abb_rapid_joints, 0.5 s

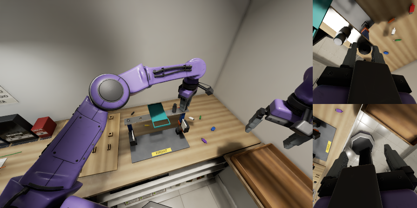R joints 157 63 47 115 80 120 -158, 407 -288 357, 0 0 -100, -34 -94 0, 94. L joints 117 -5 57 51 -16 -100 138, 581 -28 265, 0 0 -100, 88 -47 0, 40. Torso joints 823. Base. Camera 130 19 684, 71 17 -69, 23 -97 0
T_ROB_R: MoveAbsJ [157.0,63.1,46.9,115.2,80.4,119.8,-157.8], vmax, fine, tool0;
T_ROB_R: g_MoveTo 94.0;
T_ROB_L: MoveAbsJ [117.3,-5.3,56.6,51.4,-15.5,-99.8,137.8], vmax, fine, tool0;
T_ROB_L: g_MoveTo 39.6;
Set_torso [823.2];
Set_base [0.0,0.0,0.0];

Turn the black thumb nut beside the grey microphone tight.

T_ROB_L: MoveAbsJ [117.3,-5.3,56.6,51.3,-15.5,-99.9,137.8], vmax, fine, tool0;
T_ROB_L: g_MoveTo 0.0;
